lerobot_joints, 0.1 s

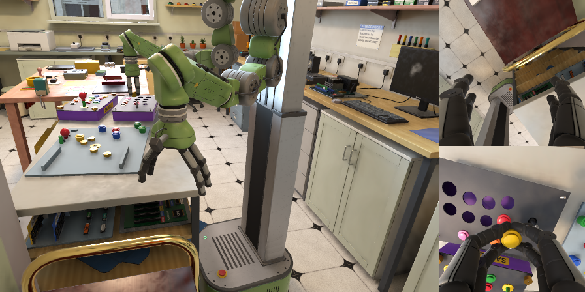R joints 38 -13 76 48 122 146 -5, 420 -456 111, 0 1 -100, 1 100 1, 0, tips 19 -8 145, 18 6 145, -18 8 145, -18 -9 144. L joints 38 -13 82 45 118 151 -139, 417 462 138, 0 0 -100, 79 -62 0, 126, tips 18 74 147, 18 -74 147, -18 -74 147, -18 74 147. Torso joints 755. Base. Camera 536 1050 494, -33 -85 -41, -94 34 3
{"right_j1.pos": 37.6, "right_j2.pos": -12.6, "right_j3.pos": 76.2, "right_j4.pos": 47.8, "right_j5.pos": 122.0, "right_j6.pos": 145.9, "right_j7.pos": -5.1, "right_grip.pos": 0, "right_thumb_x.pos": 19.3, "right_thumb_y.pos": -8.0, "right_thumb_z.pos": 144.7, "right_index_x.pos": 18.4, "right_index_y.pos": 5.9, "right_index_z.pos": 144.7, "right_middle_x.pos": -18.4, "right_middle_y.pos": 7.6, "right_middle_z.pos": 144.7, "right_ring_x.pos": -18.4, "right_ring_y.pos": -9.1, "right_ring_z.pos": 144.5, "left_j1.pos": 38.4, "left_j2.pos": -12.6, "left_j3.pos": 81.5, "left_j4.pos": 44.8, "left_j5.pos": 117.8, "left_j6.pos": 150.6, "left_j7.pos": -138.7, "left_grip.pos": 100, "left_thumb_x.pos": 18.4, "left_thumb_y.pos": 74.0, "left_thumb_z.pos": 146.6, "left_index_x.pos": 18.4, "left_index_y.pos": -74.1, "left_index_z.pos": 146.5, "left_middle_x.pos": -18.4, "left_middle_y.pos": -74.1, "left_middle_z.pos": 146.5, "left_ring_x.pos": -18.4, "left_ring_y.pos": 74.1, "left_ring_z.pos": 146.5, "t1.pos": 755.3, "forward.pos": 0.0, "left.pos": 0.0, "turn_left.pos": 0.0}

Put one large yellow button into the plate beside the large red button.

{"right_j1.pos": 42.5, "right_j2.pos": -6.4, "right_j3.pos": 69.2, "right_j4.pos": 46.4, "right_j5.pos": 125.8, "right_j6.pos": 140.3, "right_j7.pos": -5.9, "right_grip.pos": 0, "right_thumb_x.pos": 18.8, "right_thumb_y.pos": -2.6, "right_thumb_z.pos": 142.2, "right_index_x.pos": 18.4, "right_index_y.pos": -2.8, "right_index_z.pos": 140.9, "right_middle_x.pos": -18.4, "right_middle_y.pos": -0.5, "right_middle_z.pos": 141.0, "right_ring_x.pos": -18.4, "right_ring_y.pos": -0.1, "right_ring_z.pos": 140.8, "left_j1.pos": 38.4, "left_j2.pos": -12.6, "left_j3.pos": 81.5, "left_j4.pos": 44.8, "left_j5.pos": 117.8, "left_j6.pos": 150.6, "left_j7.pos": -138.7, "left_grip.pos": 100, "left_thumb_x.pos": 18.4, "left_thumb_y.pos": 74.0, "left_thumb_z.pos": 146.6, "left_index_x.pos": 18.4, "left_index_y.pos": -74.1, "left_index_z.pos": 146.5, "left_middle_x.pos": -18.4, "left_middle_y.pos": -74.1, "left_middle_z.pos": 146.5, "left_ring_x.pos": -18.4, "left_ring_y.pos": 74.1, "left_ring_z.pos": 146.5, "t1.pos": 755.2, "forward.pos": 0.1, "left.pos": 0.0, "turn_left.pos": 0.0}
